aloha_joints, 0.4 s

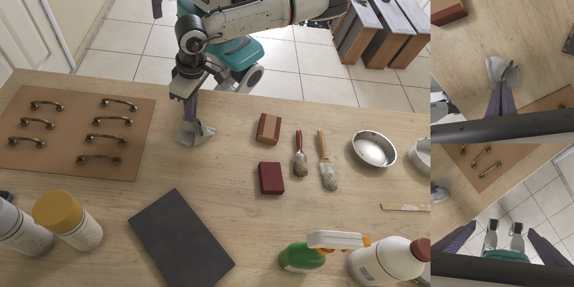R joints 136 -2 -98 70 -43 97 -107, 366 70 250, 0 0 -100, 0 -100 0, 128. L joints -29 126 27 103 119 -78 -39, 428 369 78, 0 1 -100, 91 41 0, 3. Torso joints 229. Camera 728 748 666, -41 -37 -83, -75 65 8
[-0.500, 2.203, 0.476, 1.797, 2.081, -1.355, -0.675, 0.02, 2.381, -0.042, -1.703, 1.227, -0.755, 1.701, -1.873, 1.00, 0.229]

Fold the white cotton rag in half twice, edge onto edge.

[-0.757, 2.310, 0.551, 1.456, 2.263, -1.469, -0.894, 0.03, 2.381, -0.042, -1.703, 1.227, -0.755, 1.701, -1.872, 1.00, 0.229]
